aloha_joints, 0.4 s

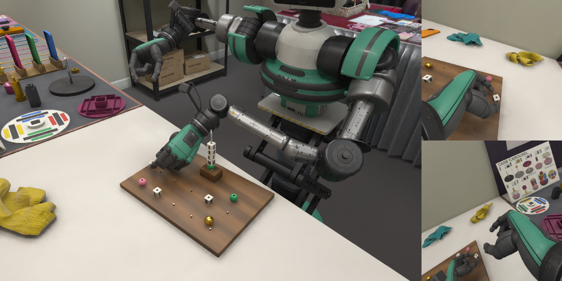R joints 143 90 -121 139 -127 56 -58, 492 -227 216, 54 61 -57, 75 -66 1, 18, tips 15 24 124, 15 70 125, 7 43 75, -10 40 66, -21 39 60. L joints 60 14 -66 101 7 -78 120, 570 -100 41, 40 -61 -69, -84 -55 0, 18, tips 15 -24 124, 15 -70 125, 6 -43 74, -10 -40 66, -21 -39 60. Torso joints 247. Camera 932 464 557, -58 -58 -57, -70 71 0
[1.054, 0.251, -1.148, 1.760, 0.122, -1.365, 2.098, 0.18, 0.015, -0.024, 0.124, 0.015, -0.070, 0.125, 0.006, -0.043, 0.074, -0.010, -0.040, 0.066, -0.021, -0.039, 0.060, 2.492, 1.572, -2.105, 2.431, -2.213, 0.983, -1.010, 0.18, 0.015, 0.024, 0.124, 0.015, 0.070, 0.125, 0.007, 0.043, 0.075, -0.010, 0.040, 0.066, -0.021, 0.039, 0.060, 0.247]

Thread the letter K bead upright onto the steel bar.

[1.043, 0.229, -1.159, 1.717, 0.099, -1.337, 2.107, 0.10, 0.015, -0.029, 0.125, 0.015, -0.063, 0.125, 0.006, -0.044, 0.074, -0.010, -0.040, 0.066, -0.021, -0.039, 0.060, 2.492, 1.572, -2.105, 2.431, -2.213, 0.983, -1.009, 0.19, 0.015, 0.024, 0.124, 0.015, 0.069, 0.125, 0.007, 0.043, 0.075, -0.010, 0.040, 0.065, -0.021, 0.039, 0.060, 0.247]
